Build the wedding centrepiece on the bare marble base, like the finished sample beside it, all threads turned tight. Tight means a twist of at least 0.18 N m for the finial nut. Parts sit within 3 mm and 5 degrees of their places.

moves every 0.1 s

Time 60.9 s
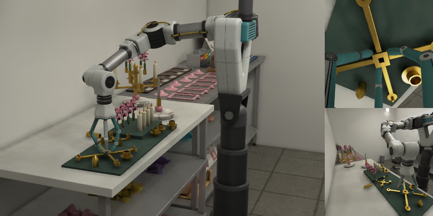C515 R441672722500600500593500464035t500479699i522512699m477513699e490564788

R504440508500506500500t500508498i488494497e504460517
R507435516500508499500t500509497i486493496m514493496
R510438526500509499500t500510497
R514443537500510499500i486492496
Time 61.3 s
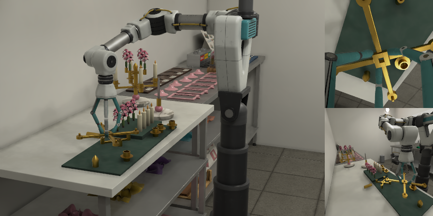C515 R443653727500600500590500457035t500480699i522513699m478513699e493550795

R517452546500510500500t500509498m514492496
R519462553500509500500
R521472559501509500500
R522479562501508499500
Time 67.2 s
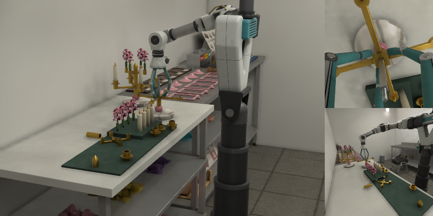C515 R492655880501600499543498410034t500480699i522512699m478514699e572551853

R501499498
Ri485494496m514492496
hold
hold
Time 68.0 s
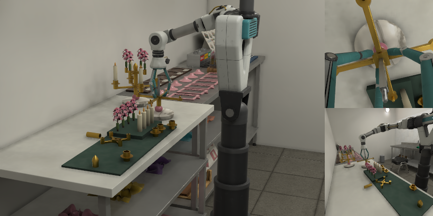C515 R493655880501600499540498408034t500480699i522513699m478513699e572551853

hold
hold
R500498499500499500500
R500498499500498500500
hold
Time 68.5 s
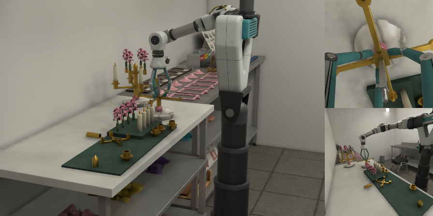C515 R492655880501600499540498409034t500480699i522513699m478513699e572551853

R501498498
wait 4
Rt500504499i493497498m507496498
Rt500501500i500500501m500500501
Rt500499500i501500500m499501500
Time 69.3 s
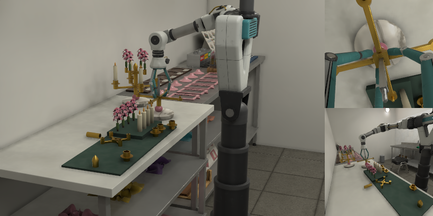C515 R493655880501600498541498409035t500479699i522513699m477513699e572551854

Rt500498500i501501500m499501500
Rt500498499i501501499m499501499
Rt500497500i502501500m498501500
Rt500491501i506503500m494504500
Ri505503500m494503500
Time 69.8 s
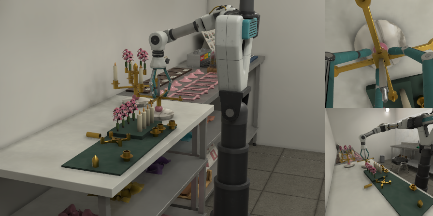C515 R493655880501600498541498409046t500473699i526515700m473516699e572551853

Ri502501500m498501500
Rt500498500m501499500
R500492498e499496500
R500480498
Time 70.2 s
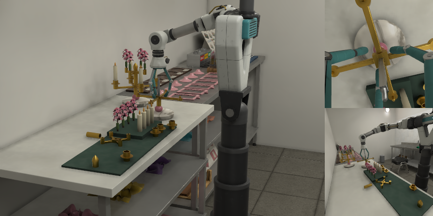C515 R493654880501600498541498409052t500468700i528516699m471517699e572551853

R500464498
R501449498
R499440496500501500500
R495437491500505500500
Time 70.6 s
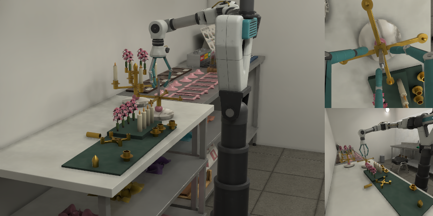C515 R492640880500600499541499409052t500468700i528516699m471517699e575546854

R487444481500509500500
R476456469501512500500e485484498
R466473457501513499500e475485496
R459488449500514499500
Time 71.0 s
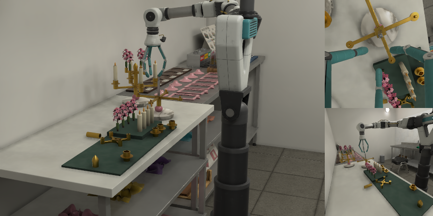C515 R486625872500600499530499405052t500468700i528516699m471517699e572540853

R456500446500514499500
R456508445500513500500
R456512445500512500500
R457515444500511500500
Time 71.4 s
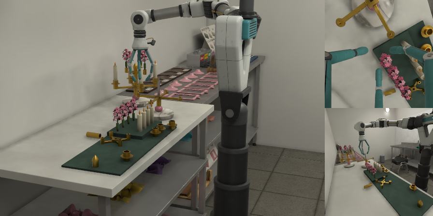C515 R471627854501600499515499401052t500468700i528516699m471517699e559539850

R457516445500511501500e455502487
R457516445500510501500
R457515445500511501500
R457516445500511500500
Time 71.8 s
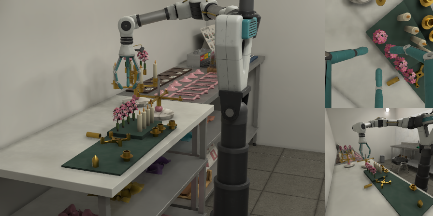C515 R455633834501600500501500400052t500468700i528516699m471517699e543539845

R456516445500511500500
R456516445500511500500
R456516445500511501500
R457517446500511501500
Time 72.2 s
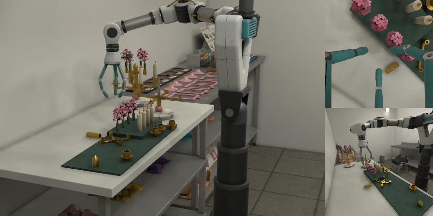C515 R440639816501600500488500401052t500468700i528516699m471517699e525542836

R458520447500511501500e454513463
R459525449500512501500e456517461
R462533452500513501500
R466541457501513501500
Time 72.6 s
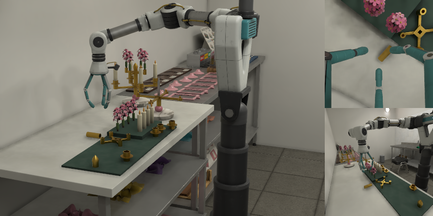C515 R426648799501600499474500403052t500468700i528516699m471517699e510548822

R473549465501513501500
R481553474501512501500
R488551483500510501500
R495543491500507501500
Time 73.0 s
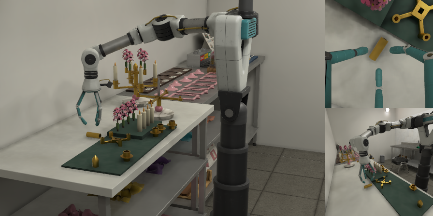C515 R419666791501600500462500408052t500468700i528516699m471517699e501559810

R498530496500504501500
hold
hold
R501500498
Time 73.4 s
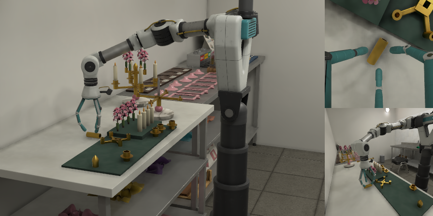C515 R419671791500600500460500409052t500468700i528516699m471517699e500565808

hold
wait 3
R501498500
hold
hold
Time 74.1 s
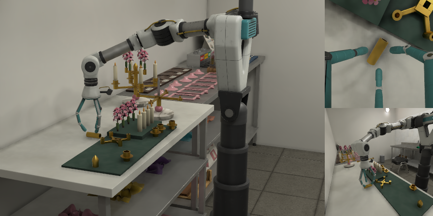C515 R419672791500600500460500408052t500468700i528516699m471517699e500565808

R501499499
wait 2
R501505498500501500500
R501511498
R501515498
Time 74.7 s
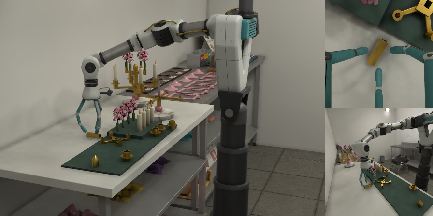C515 R419673791500600500459500409052t500468700i528516699m471517699e500566808

R500516498
R501513498
R500509498
R501505499
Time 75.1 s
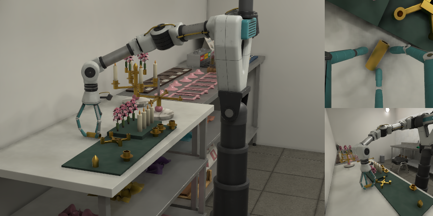C515 R419678790500600500459500409052t500468700i528516699m471517699e500569806

hold
hold
hold
Rt500503500i498499500m502499500
Rt500506500i496498500m504498500
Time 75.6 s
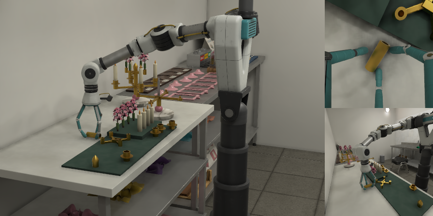C515 R419679791500600500459500409051t500469700i528516699m472516699e500570805

Ri496498500m504498500
Rt500506500i496498500m504498500
Rt500506500i496498500m504498500
Rt500506500i496498500m504498500
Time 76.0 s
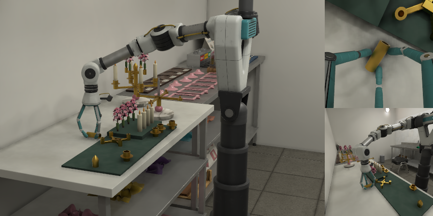C515 R419679791500600500459500409037t500477700i522513699m477513699e500570805

Rt500506500i496498500m504497500
Rt500501500i496497500m504497500
Ri500499500m504497500
Rt500505498i498498499m502498499
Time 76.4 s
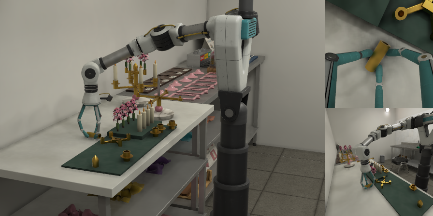C515 R419679791500600500459500409031t500479700i519512700m481511700e500570806

Rt500511497i493495498m505496498
Rt500514496i488492496m510493496
Rt500513496i488490496m511491496
Rt500513496i492490496m508490496
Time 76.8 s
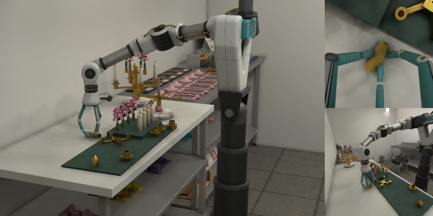C515 R419679791500600500459500409023t500481699i513511698m486512698e500570806

Rt500512496i496490497m504490497
Rm503490498
Ri498490498
hold
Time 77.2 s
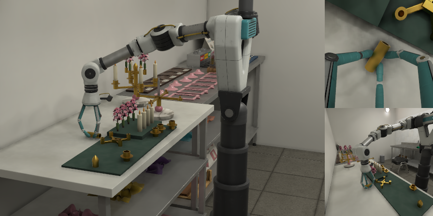C515 R419679791500600500459500409023t500480699i513510698m486510698e500570806

hold
R500494498500507500500i498490498m502491498
R499490497500513500500i492493497m507493497
R496488496500519500500
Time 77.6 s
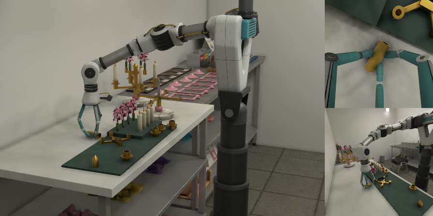C515 R419678790500600500453500412022t500480699i513510698m487510698e500569806

R494490494500521500500
R490493492500521500500
R488495490501521500500
R487498489501521500500i496492498
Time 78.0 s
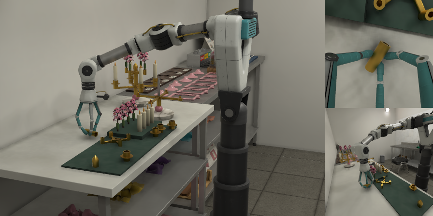C515 R416676788500600499434500425021t500481699i511511698m488511697e498569802

R487499490501521500500
R489501491500518500500
R492503492500514500500
R495506495500509500500
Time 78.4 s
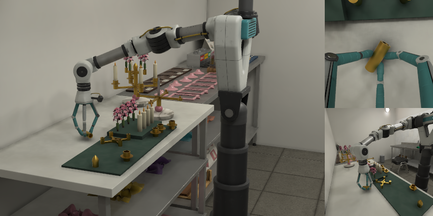C515 R412676786500600500419500441021t500481699i511511698m488511697e495572795

R498509496i496491498m505492498
hold
hold
hold
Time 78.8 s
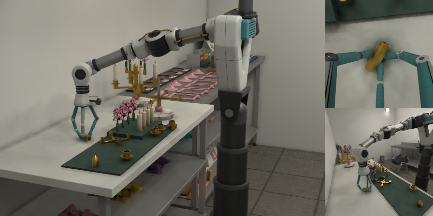C515 R411679785501600500417500444021t500481699i511511698m488511698e494574792

R501499499
hold
hold
Ri496490497m504491498
Rt500507499i498495499m502496499
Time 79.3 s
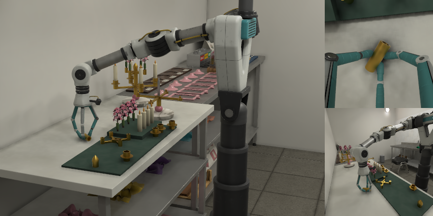C515 R411679785500600500417500444021t500481699i511511698m488511698e494574792

Rt500501500i500501500m500501500
Rt500499500i501501500m499501500
Rt500499499i502501500m498500500
Rt500498499i502500500m498500500
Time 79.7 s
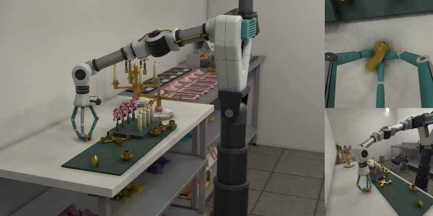C515 R411679785500600500417500444025t500478699i512512698m487512698e494574792

Rt500498500i503501500m497501500
Rt500492501i509503501m491503501
Rt500494500i510503501m491503501
Rt500496500i508501501m492502501
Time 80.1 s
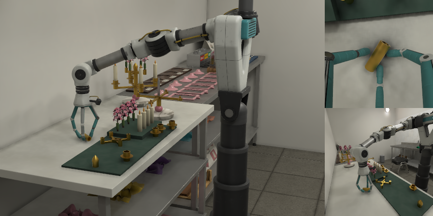C515 R411679785500600500417500444040t500471700i521515699m479514699e494574792

Ri504500501
R501493498
R500483497i501500500
R499476497502497501500i501500500
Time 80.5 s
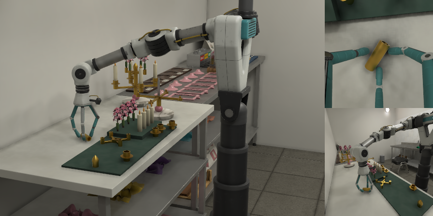C515 R411677785500600500417500444045t500471700i525515700m475515699e494573792

R500477497504491503500
R502482496506486504500
R503486496508482504500
R503488496510480504500
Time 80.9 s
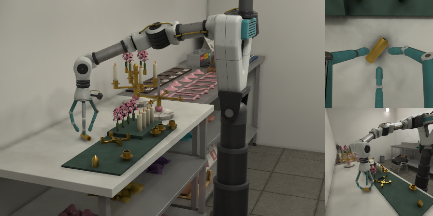C515 R410671785496600505425501434045t500471700i525515700m475515699e495566798

R503489496511479504500
R503489496511478503500
R504490497511478503500
R504490496512479502500
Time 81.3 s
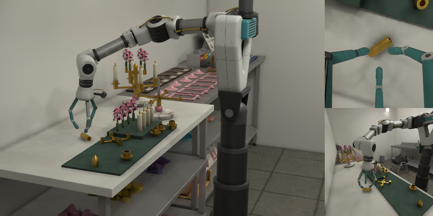C515 R410668785489598516444507418045t500471700i525515700m475515699e495559800

R505490496512479501500
R505491496513479501500e496482495
R505491496513479500500e497484495
R505493496513480500500e498489496
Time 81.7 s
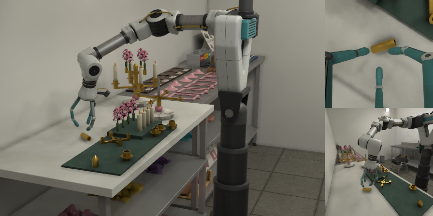C515 R411665785482595527465519408045t500471700i525515700m475515699e495552799

R505494496514480499500e499494497
R504496496514481499500
R504498496515481498500
R504500497515481498500
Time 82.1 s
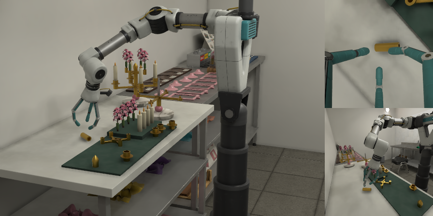C515 R412663784476590536486534407045t500471700i525515700m475515699e494549797

R503502497515481497500e497504493
R503503497515481497500
R502504497516482496500e498515495
R502505497516482496500
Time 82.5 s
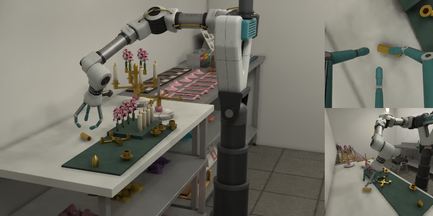C515 R412664785470585544505548412045t500471700i525515700m475515699e492550795

R502506496517483496500
R502506497517483495500e495513487
R502507497517484495500e496516488
R502508497516485495500e496518488
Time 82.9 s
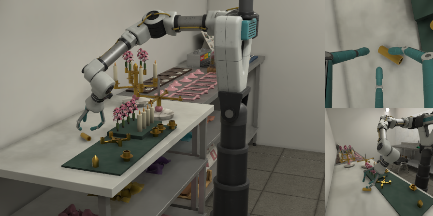C515 R413666784464576554527564428045t500471700i525515700m475515699e491554791

R502510498514487495500e498519491
R502509498511490496500e498518492
R501506498e500514497
Re500506498
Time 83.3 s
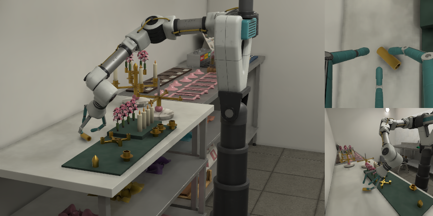C515 R413669785461570559538571440045t500471700i525515700m475515699e490559788

hold
hold
hold
R501502499t500501500i499499500m500499500
R501505499499501499500t500505499i493496498m505496499
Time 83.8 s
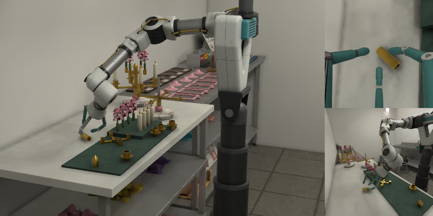C515 R413669784460570559539572442045t500471700i525515700m475515699e490560788

R501508498t500502500i498499500m501499501
R501510498t500502500i498499500m502499500
R501511498t500500501i502501501m499500501
R501511499
